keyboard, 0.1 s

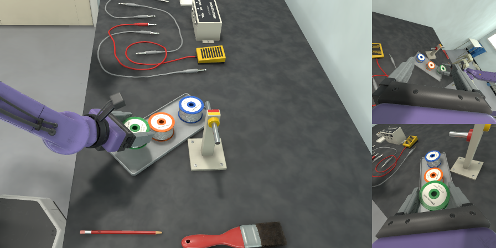R -80 618 544, 56 57 60, 71 5 -70, 69. L -131 378 827, 67 43 -60, -46 -40 -79, 94. Camera 705, 5 74 67, 100 -6 0

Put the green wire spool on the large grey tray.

R> a1 f1 w1 x10
